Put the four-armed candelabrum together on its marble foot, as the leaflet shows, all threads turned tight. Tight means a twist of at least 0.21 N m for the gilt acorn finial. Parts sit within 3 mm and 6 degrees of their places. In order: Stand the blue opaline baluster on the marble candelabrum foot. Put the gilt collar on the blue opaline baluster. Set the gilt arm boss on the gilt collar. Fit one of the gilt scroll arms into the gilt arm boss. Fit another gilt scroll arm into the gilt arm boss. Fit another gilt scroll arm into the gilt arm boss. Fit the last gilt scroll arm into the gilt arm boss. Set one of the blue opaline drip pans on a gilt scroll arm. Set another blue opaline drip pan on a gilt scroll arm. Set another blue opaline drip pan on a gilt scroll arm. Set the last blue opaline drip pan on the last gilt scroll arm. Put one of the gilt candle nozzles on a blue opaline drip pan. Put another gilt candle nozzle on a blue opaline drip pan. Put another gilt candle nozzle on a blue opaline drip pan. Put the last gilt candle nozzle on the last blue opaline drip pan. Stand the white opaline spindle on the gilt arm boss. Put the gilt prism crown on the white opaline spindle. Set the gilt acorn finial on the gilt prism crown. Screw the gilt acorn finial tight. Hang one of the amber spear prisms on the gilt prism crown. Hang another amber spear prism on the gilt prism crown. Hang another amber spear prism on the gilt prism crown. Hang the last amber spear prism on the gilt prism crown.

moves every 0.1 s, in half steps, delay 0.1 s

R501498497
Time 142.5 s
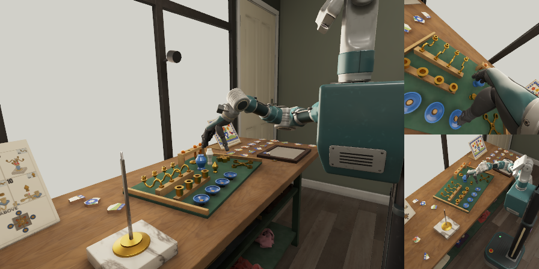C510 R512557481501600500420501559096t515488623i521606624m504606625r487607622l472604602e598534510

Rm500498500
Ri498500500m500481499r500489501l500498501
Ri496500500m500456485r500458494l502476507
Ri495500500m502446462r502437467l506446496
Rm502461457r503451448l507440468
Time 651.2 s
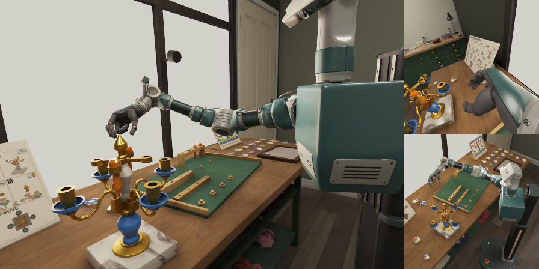C510 R432531442513566426401501484035t515522624i523572625m506572625r490540565l479540559e527530485

R500508572514534502500t500498500i500501500m500502500r500500501l500500501
R504508572516534501500
R506508571515534499500
R508510571515534499500
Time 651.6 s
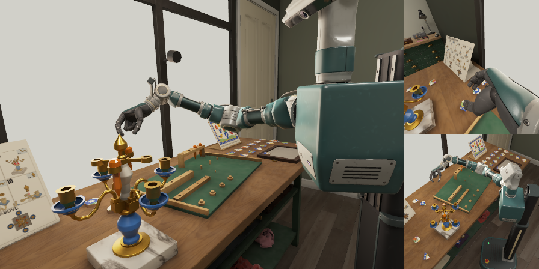C510 R431533459494574433400501510036t515522624i524572625m506573625r490540566l479539560e536527492

R509510570514534497500
R512510570514534497500
R515510571513534495500
R516512569515534494500
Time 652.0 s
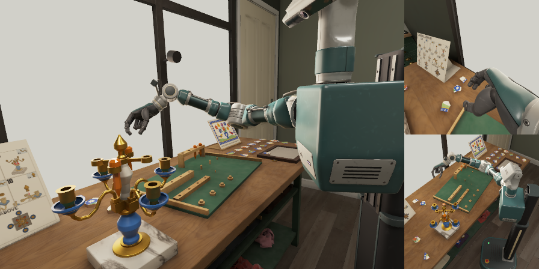C510 R433536475480581445406501535037t515521624i524573625m506573625r490540566l479539560e544525496

R517510568515534494500
R522510568512534493500
R525512568511534492500
R525512566513534491500e521486509
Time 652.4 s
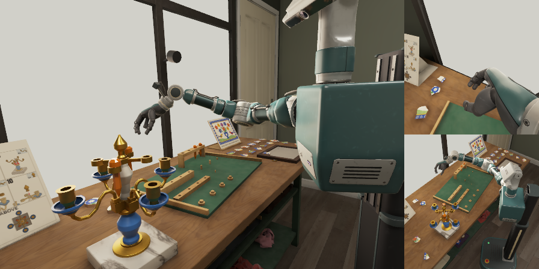C510 R437539491472587459418501557037t515521624i524573625m506573625r490540566l479539560e550524499

R527512565512534489500
R529512564511534490500
R531514563511534490500
R535514563510534488500
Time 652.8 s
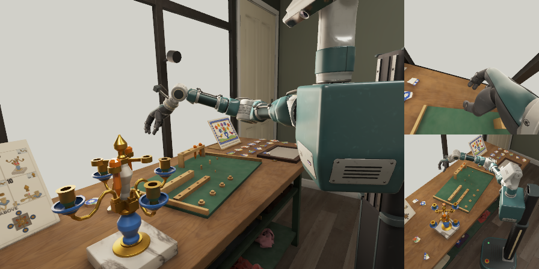C510 R442542507470592474436501576037t515521624i524573625m506573625r490540566l479539560e554522500

R537512562510534488500
R537512562509534486500
R538514559507534487500
R541514557507534487500
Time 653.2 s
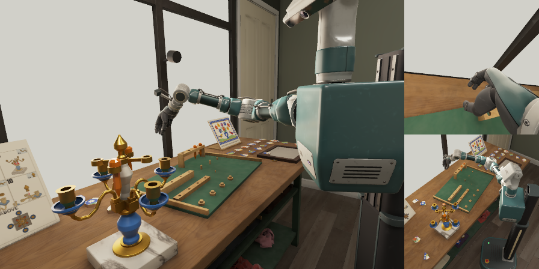C510 R450545521474596487457501590037t515521624i524573625m506573625r490540566l479539560e555521501

R543514556506534486500
R545514555504534486500
R547516555503534485500e497492499
R548516554503536485500
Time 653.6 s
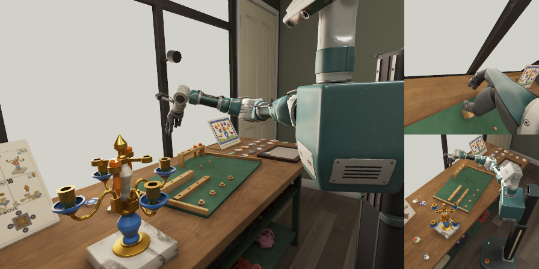C510 R460549534481598496481500598037t515521624i524573625m506573625r490540566l479539560e555520501

R548516554502534486500
R549520551502534486500
R554522551501534484500
R558526551499534485500
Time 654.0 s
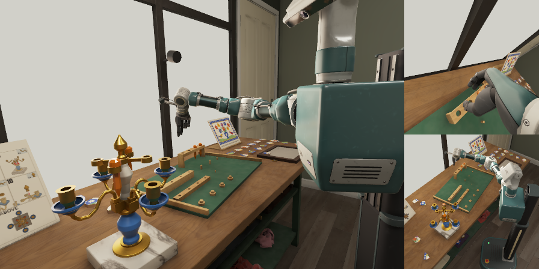C510 R471553546492600501508500600037t515521624i524573625m506573625r490540566l479539560e553520500

R566536553498530488500
R570544551499524489500
R554546537499514494500
R530544518
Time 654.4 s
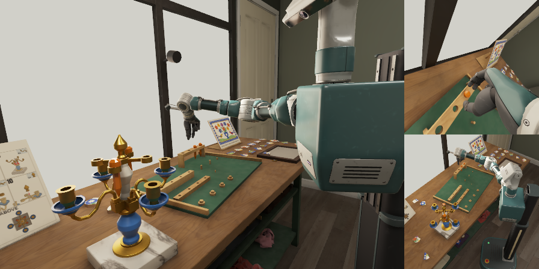C510 R485562558501600500528500596037t515521624i524573625m506573625r490540566l479539560e556522501

R514526504502502499500
hold
hold
hold
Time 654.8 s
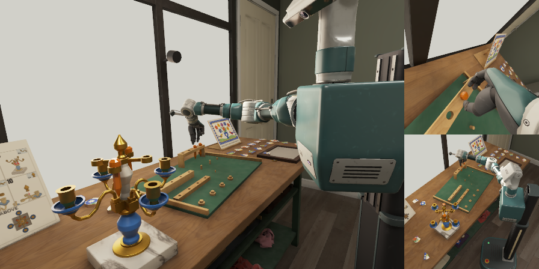C510 R488567559501600500529500596037t515521624i524573625m506573625r490540566l479539560e557523501

hold
hold
R501512497500498500500
R501526497
R502530499
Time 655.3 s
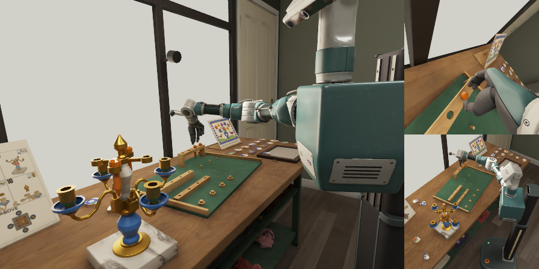C510 R488569559502600500528500596037t515521624i524573625m506573625r490540566l479539560e557524501

R502524499
R503514496
hold
hold
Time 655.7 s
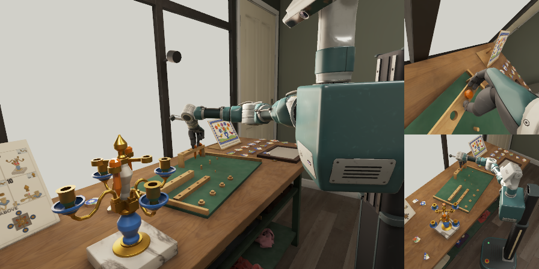C510 R488573559501600500528500596037t515521624i523573625m506573625r490540566l479539560e557525501

hold
Rt500505500i500495500m500495500
Rt500510500i500490500m500490500
Rt500511500i500489500m500489500
Rt500510500i500490500m500490500
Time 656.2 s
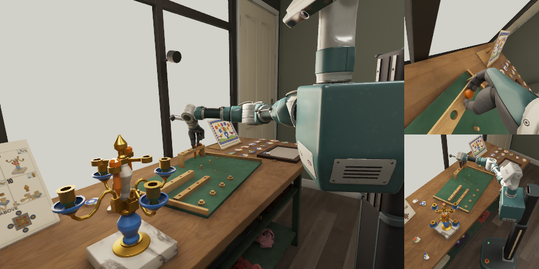C510 R488573559501600500528500596021t515529624i524564625m506564625r490540566l479539560e557525501

Rt500503499i500499499m500499499r500500499l500500499
Rt501507498i499499499m500499499r500500497l500500497
Rt501511497i499498499m500498498l501500497
Rt501510497i499497499r500500497
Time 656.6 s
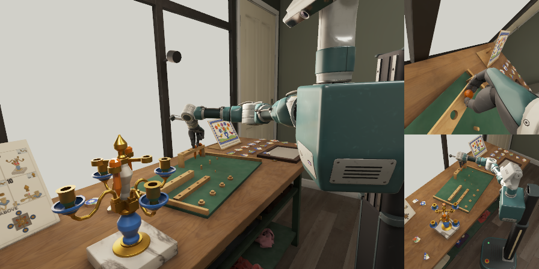C510 R488573559501600500528500596018t515530624i523563625m506564625r490540564l479539557e557525501

Rt501510497i499494498m500494498r500500497l501501498
Rr500500497l501500498
Rr500500497l500500498
Rr500500497l500500498
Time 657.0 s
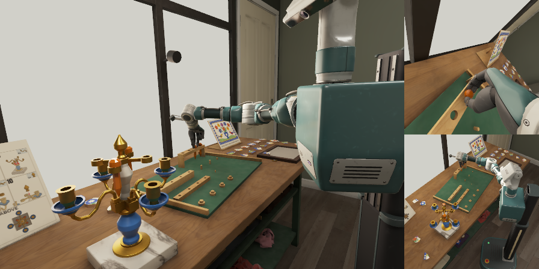C510 R488573559501600500528500596017t516531624i523563625m506563625r490540561l479540555e557525501

hold
R501484497t500510497i500495499r500501498l500501498
R501454497
R501428497e494472501
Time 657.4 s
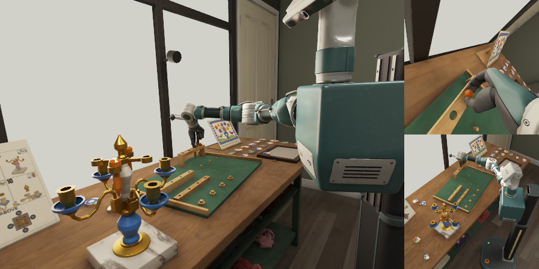C510 R487569559502600500528500596017t515531624i524563625m506563625r491540558l479541553e557524501

R503416496r499501499l500501499
R498414488500498500500
R486412473500494500500
R474418455500484500500r500501499l500500499
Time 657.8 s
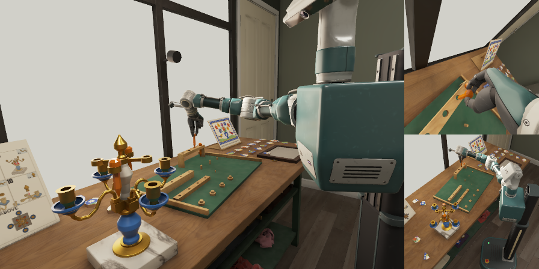C510 R486551557501600500526500597017t515531624i524562625m506563625r490541557l478542552e556518501

R467434436500472500500
R466452427500466500500
R471466432500464500500
R474474437500462500500
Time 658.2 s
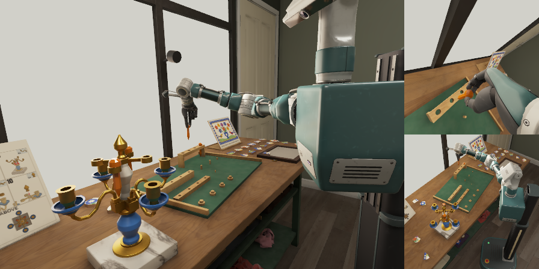C510 R478540543502600500503500600017t515531624i524562625m506563625r490542556l478541551e556516501

R475478439500460500500
R476478438498460501500
R476478438498462501500e504492503
R478480437500462500500e503492501
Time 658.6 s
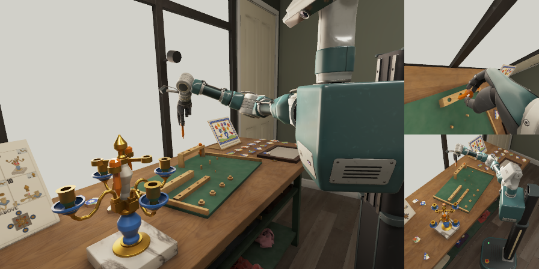C510 R473536531502600500474500597017t515531624i524562625m506563625r490542556l478541551e557515502

R480480436500462500500e501494502
R480482436498462501500
R482482435498462501500
R484482434500462500500
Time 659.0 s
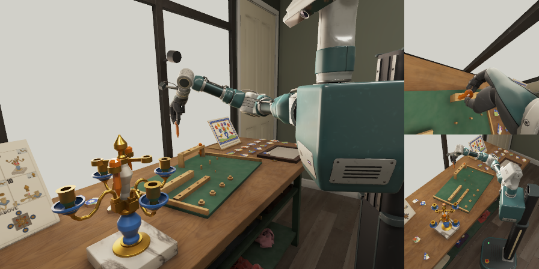C510 R468532517502600500448501585017t515531624i524562625m506563625r490542556l478541551e557514502

R484482434500462500500
R483482432500460500500
R485484433500460500500
R486484435500462500500
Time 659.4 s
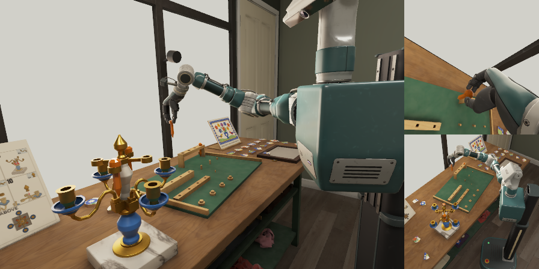C510 R463529503502600501425501566017t515531624i524562625m506563625r490542556l478541551e556514501

R488484434498462501500
R487482432498462501500
R489482431500462500500
R492484432500462500500e486494496
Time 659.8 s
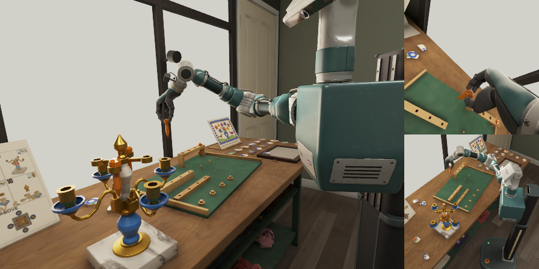C510 R460526490502600501409501542017t515531624i524562625m506563625r490542556l478541551e552514500

R492486432500462500500
R493484431500462500500
R493486431500462500500
R494484433498462501500
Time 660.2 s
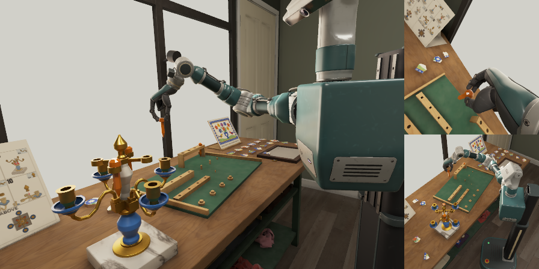C510 R458523475502600501401501515017t515531624i524562625m506563625r490542556l478541551e548513499

R494486433499460498500
R496486432500460500500
R498486431500462500500
R500486430500462500500
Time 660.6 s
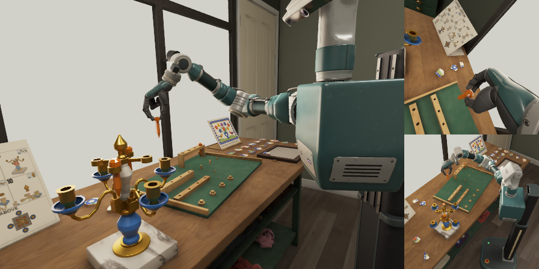C510 R456520461502600502401502485017t515531624i524562625m506563625r490542556l478541551e542513496

R498486431498462501500
R500486432498462501500
R500486432500462500500
R502486431500462500500
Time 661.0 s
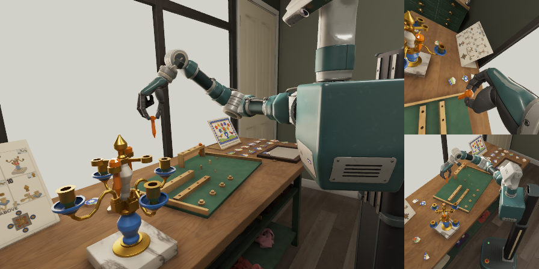C510 R456517447501600501409502458017t515531624i524562625m506563625r490542556l478541551e535513492

R504488430500462500500
R505488432500462500500
R505486432500462500500
R507486431500462500500
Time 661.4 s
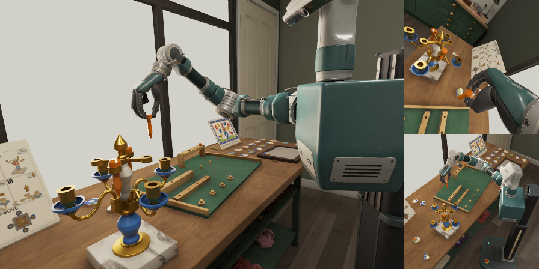C510 R456515432501600502425502434017t515531624i524562625m506563625r490542556l478541551e527513486

R508488430500462500500
R509490432500462500500e471484470
R509490432499462498500e471482470
R512490433500462500500
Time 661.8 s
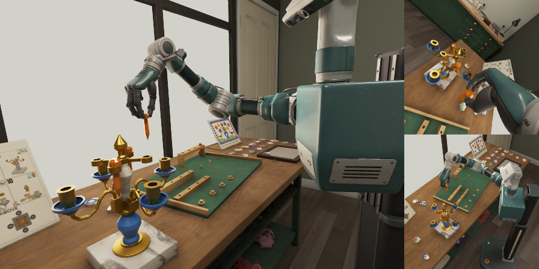C510 R457513418501600502447502415017t515531624i524562625m506563625r490542556l478541551e519510479

R511492431498462501500
R513494430498462501500
R514492432500462500500
R517492430500462500500
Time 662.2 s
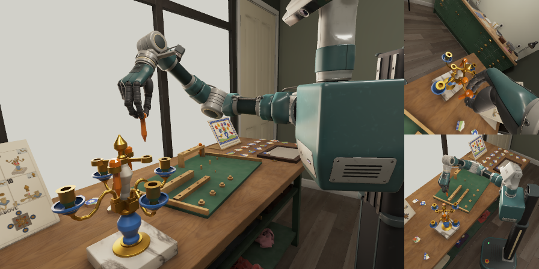C510 R459511403500600501474501404017t515531624i524562625m506563625r490542556l478541551e511509470

R518492427500462500500
R523494418500462500500t501509498i499494499r500501499
R528496406500466500500
R530500407500476500500
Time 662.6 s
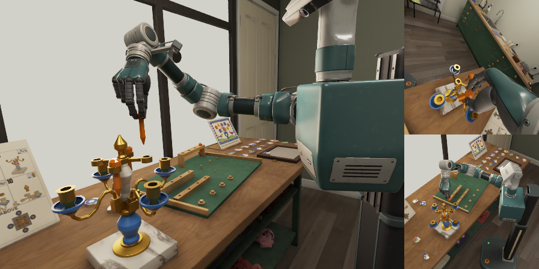C510 R463510386500600501501501400017t515530624i524562625m506563625r490543556l478541551e504508458

R526506425500488500500e485498463
R519508454500494500500
R510504481
hold
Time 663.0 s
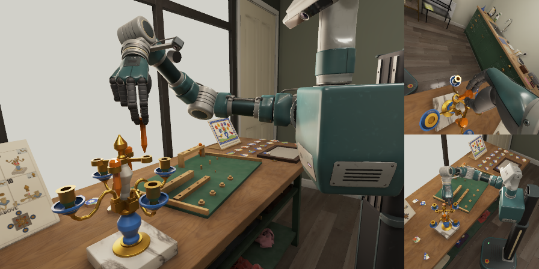C510 R467511375500600501508501400017t515530624i524562625m506563625r490543556l478541551e501508452

hold
hold
R502508499498500496500
R503518501497500495500
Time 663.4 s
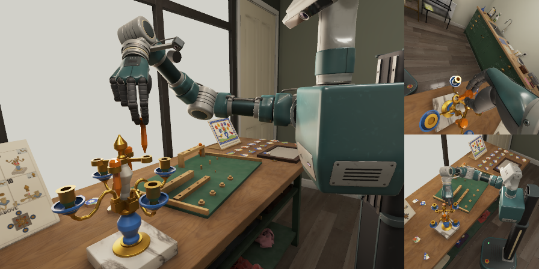C510 R467512375501600501508501400017t515530624i524562625m506563625r490543556l478541551e501509452

R503532501
R504544498
R503548496
R501548497
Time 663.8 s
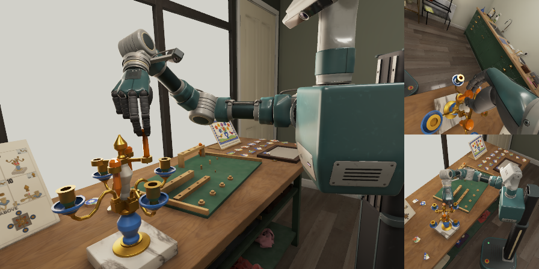C510 R467520376502600500507500400017t515530624i524562625m506563625r490543556l478541551e502515454

R501544497
R501538497
R503530496
R503520496
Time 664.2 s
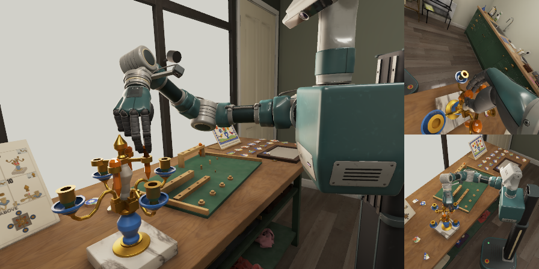C510 R467529376503600500508500400017t515530624i524562625m506563625r490543556l478541551e503520456

R501510497
R502502499
hold
hold
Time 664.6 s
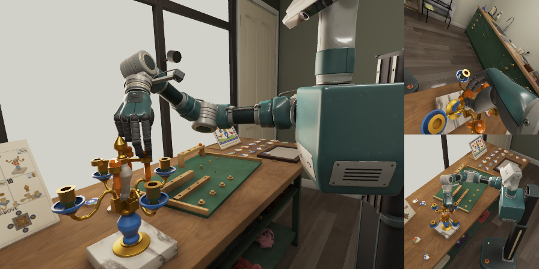C510 R467530376502600500508500400017t515530624i524562625m506563625r490543556l478541551e503521456

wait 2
Rt501508498i499496499m500496499
Rt501503499i500499499m500499499
Rt500499500i500501500m500501500
Rt500499500i500501500m500501500
Rt500498500i500502500m500502500
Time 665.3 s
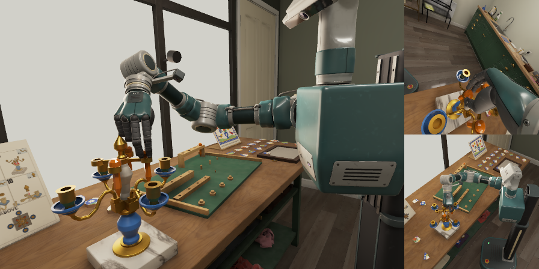C510 R467530376502600500508500400021t515528624i524564625m506564625r490543556l478541551e503521456

Rt500498500i500502500m500502500
Rt500495500i500506500m500505500r500500501l500500501
Rt500494500i500508500m500507500r500500503l500499504
Rr500499504l500499503
Rr500498506l501498505
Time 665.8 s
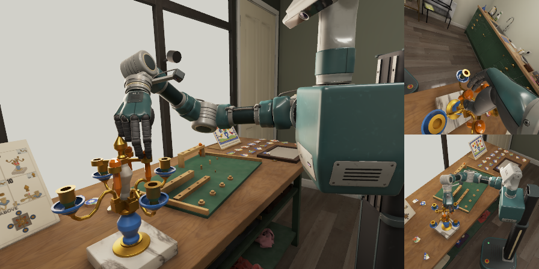C510 R467530376502600500508500400034t515522624i524571625m506571625r490542559l478541554e503521456

Rr500499504l501500503
Rr500501503l500501503
Rr500500502l500500502
Rr500500502
hold
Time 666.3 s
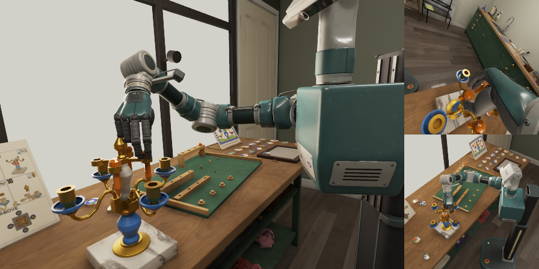C510 R467530376502600500508500400036t515521624i524572625m506572625r490541564l478540558e503521456

R501496497t500499500i500501500m500501500r500499501l501500501
R500474500r500499501
R497446504500502500500r500499501l500499501e498462496
R485432528500510500500
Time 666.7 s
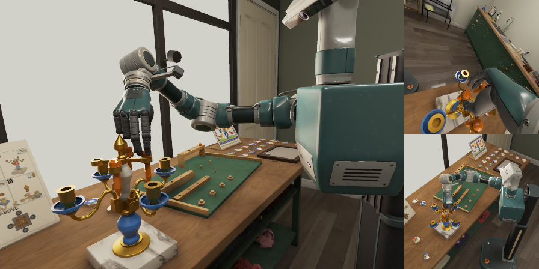C510 R466525376503600500507499400037t515521624i524573625m506573625r490540565l479539559e503517455

R468432555500518500500
R460448575500526500500
R461464581503532501500
R466482577503538501500
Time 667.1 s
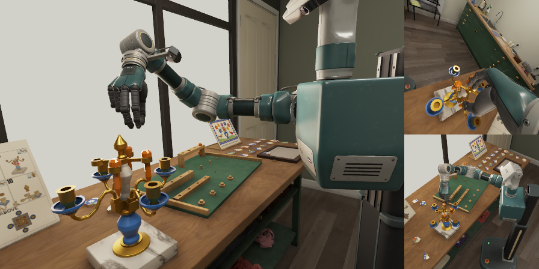C510 R459513391503600500489500401038t515521624i524573625m506573625r490540566l478539560e506510462

R470488572501540502500
R475494569500538500500
R475498569500538500500
R478504570503538501500
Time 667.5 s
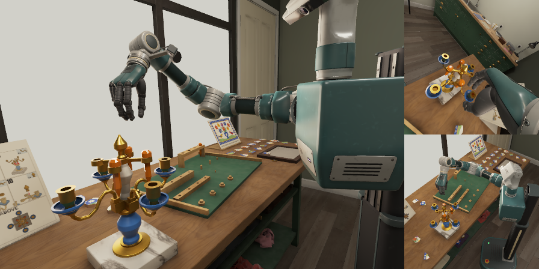C510 R453512407502600499460500408038t515521624i524573625m506573625r490540566l478539560e512510471

R481504571503538501500e532496540
R483506570500538500500e535496540
R483506572500538500500
R485508571501538502500
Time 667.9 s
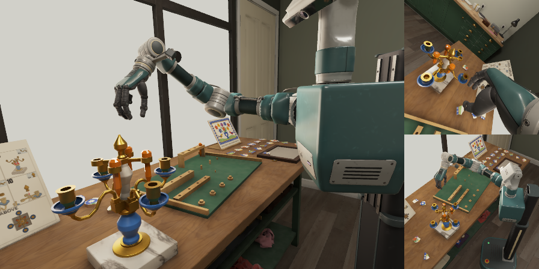C510 R449513424502600499436500423038t515521624i524573625m506573625r490540566l478539560e519509479

R488512572503538501500
R490512571501538502500
R492512572500538500500
R495514573502538499500
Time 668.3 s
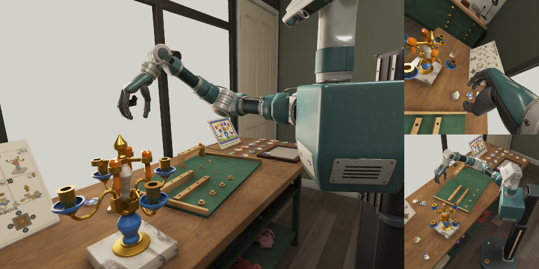C510 R446516440501600499417501445038t515521624i524573625m506573625r490540566l478539560e526511486

R495514573503538501500
R497516572501538502500
R499516571500538500500
R501518572502538499500
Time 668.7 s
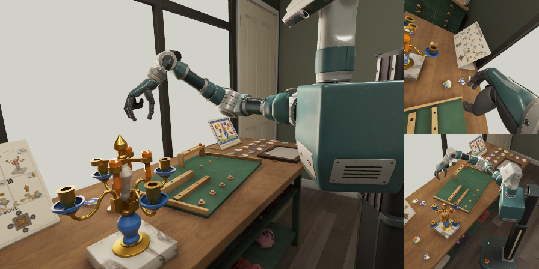C510 R445520456501600499404501471038t515521624i524573625m506573625r490540566l478539560e533512491

R503518571502540499500e534498521
R506518571500540500500e536500522
R509516572501538502500
R510520571503538501500
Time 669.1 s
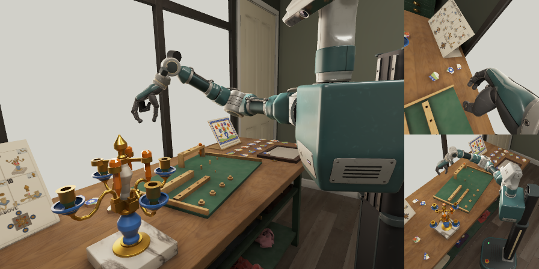C510 R446524473501600499400501500038t515521624i524573625m506573625r490540566l478539560e540513495

R509520570502538499500
R511520569500538500500
R514520570500538500500
R517520570502538499500
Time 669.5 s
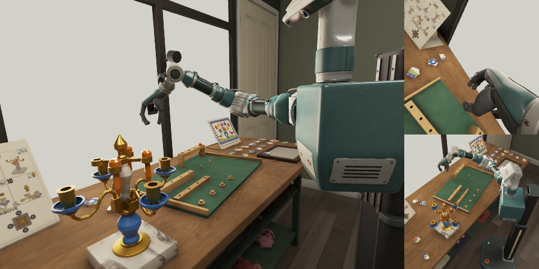C510 R449529488501600499404501528038t515521624i524573625m506573625r490540566l478539560e546514498

R518520569502538499500
R520520568500538500500
R520520568501538502500
R522520568503538501500
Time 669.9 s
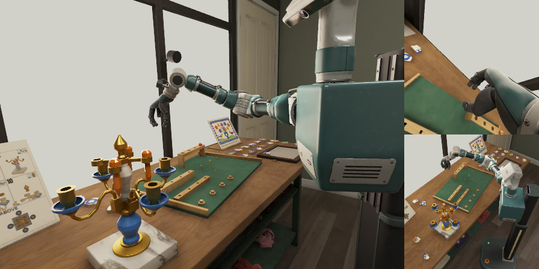C510 R453533504501600499416501554038t515521624i524573625m506573625r490540566l478539560e550516499

R524522567502538499500e517500507
R528522567500538500500
R528520567500538500500
R530520566502540499500
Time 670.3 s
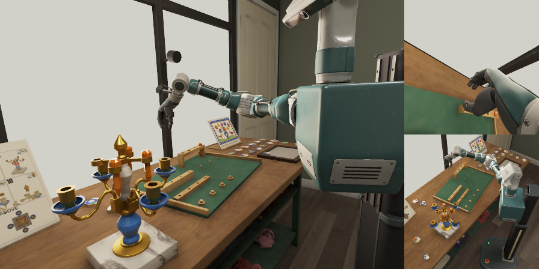C510 R459538519501600499435501576038t515521624i524573625m506573625r490540566l478539560e554516501

R531522563502538499500
R533522562500538500500
R535520563500538500500
R537520562502538499500
